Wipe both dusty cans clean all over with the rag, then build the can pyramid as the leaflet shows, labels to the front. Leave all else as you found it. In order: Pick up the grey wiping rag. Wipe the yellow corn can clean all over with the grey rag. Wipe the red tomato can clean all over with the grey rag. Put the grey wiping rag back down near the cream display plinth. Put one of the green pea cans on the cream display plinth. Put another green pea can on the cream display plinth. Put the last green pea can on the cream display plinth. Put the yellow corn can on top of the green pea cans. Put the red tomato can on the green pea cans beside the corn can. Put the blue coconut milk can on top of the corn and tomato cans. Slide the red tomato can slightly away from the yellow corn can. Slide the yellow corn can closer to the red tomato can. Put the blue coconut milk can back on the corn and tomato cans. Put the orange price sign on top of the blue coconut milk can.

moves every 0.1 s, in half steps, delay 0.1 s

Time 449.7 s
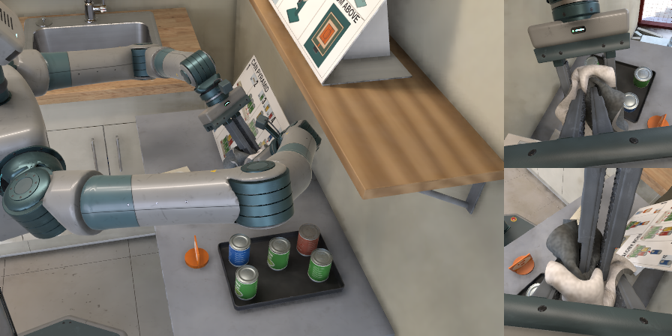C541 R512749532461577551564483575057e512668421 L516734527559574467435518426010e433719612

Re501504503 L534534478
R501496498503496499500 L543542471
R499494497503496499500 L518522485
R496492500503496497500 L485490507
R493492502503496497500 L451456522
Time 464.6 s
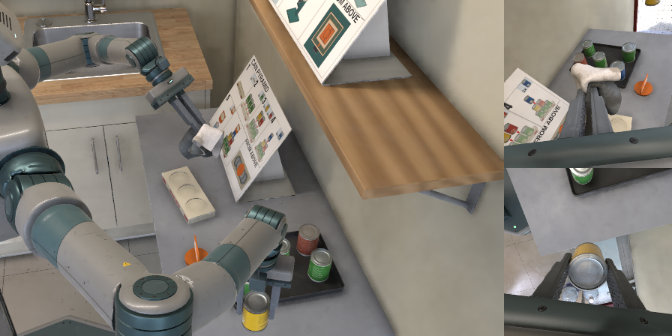C541 R517764428500600500599500484057e474673357 L483740555565563458435517426010e385730641

R470512478499508502500e478558468
R471512481500506500500e481560476
R471512487499506502500e483556477
R472514490e489548485
R470516495500504500500e491540490
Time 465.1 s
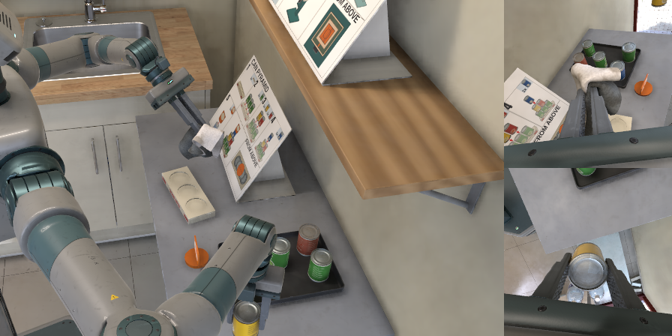C541 R512767425500600500598500480057e470684352 L483740555565563458435517426010e385731642

R468518501e495516496
R467520507e501500503
R467520513e506526502
R470520519e505572498
R472518524500498500500
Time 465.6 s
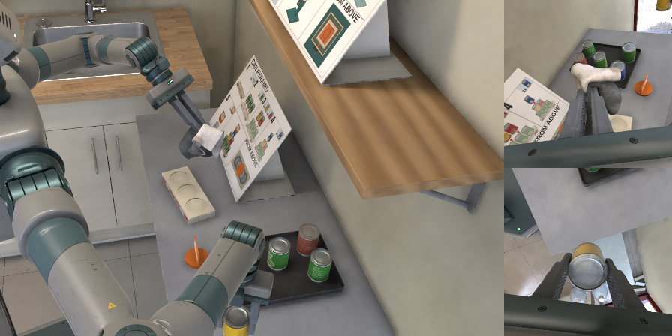C541 R506772426500600500598500478057e469688351 L483740555565563458435517426010e385730641

R475516527500496500500
R477514532500494500500e515638516
R480512537500494500500e519630524
R481508544500494500500e526616533
R484504548500492500500e531604542
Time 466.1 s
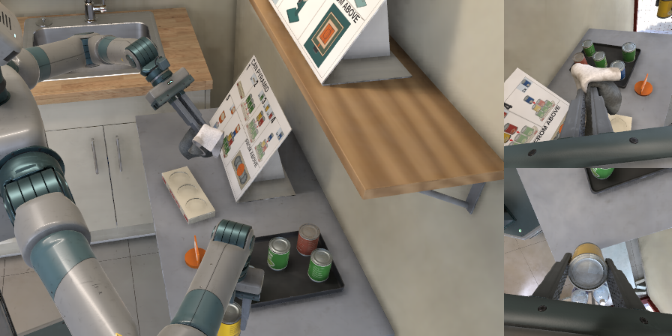C541 R502775431500600500598500481057e472711353 L483740555565563458435517426010e385730641

R486502548500492500500e534592547
R489500547500490500500e534576547
R490498543500492500500e533566549
R491496541500492500500e533552544
R492494538500492500500e530544541
